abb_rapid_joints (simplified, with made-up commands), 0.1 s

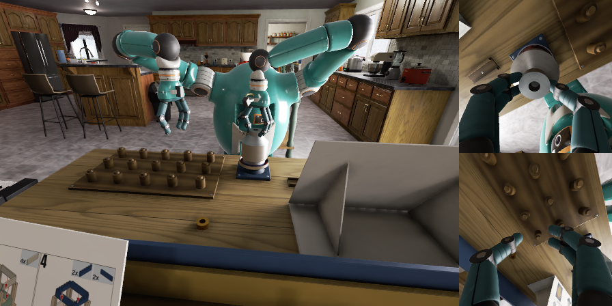R joints 151 92 -114 117 -64 87 82, 417 -291 201, 0 -1 -100, -84 55 0, 41, tips 0 -30 145, 12 28 146, -12 28 147. L joints 144 44 -94 117 -61 71 -35, 338 -16 163, 0 -1 -100, -65 -76 0, 38, tips 0 27 145, 12 -28 146, -12 -27 147. Torso joints 414. Base. Camera 1097 -114 423, -91 0 -42, 0 100 0
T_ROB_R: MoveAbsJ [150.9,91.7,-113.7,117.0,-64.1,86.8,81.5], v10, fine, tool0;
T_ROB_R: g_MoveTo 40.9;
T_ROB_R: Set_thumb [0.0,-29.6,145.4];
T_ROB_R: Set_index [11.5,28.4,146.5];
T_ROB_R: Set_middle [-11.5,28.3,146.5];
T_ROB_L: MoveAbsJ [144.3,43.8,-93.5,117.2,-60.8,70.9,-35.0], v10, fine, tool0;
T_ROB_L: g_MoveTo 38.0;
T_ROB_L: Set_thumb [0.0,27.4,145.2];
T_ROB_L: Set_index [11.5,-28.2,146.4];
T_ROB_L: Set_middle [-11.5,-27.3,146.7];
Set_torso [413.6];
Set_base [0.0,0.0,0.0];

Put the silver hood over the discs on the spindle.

T_ROB_R: Set_thumb [0.0,-29.9,145.4];
T_ROB_R: Set_index [11.5,27.9,146.8];
T_ROB_R: Set_middle [-11.5,27.9,146.7];
T_ROB_L: MoveAbsJ [143.9,43.3,-93.8,117.3,-61.4,70.3,-34.5], v20, fine, tool0;
T_ROB_L: g_MoveTo 23.4;
T_ROB_L: Set_thumb [0.0,6.1,137.8];
T_ROB_L: Set_index [11.5,-10.3,141.5];
T_ROB_L: Set_middle [-11.5,-9.4,141.6];
Set_base [-0.1,0.0,0.0];
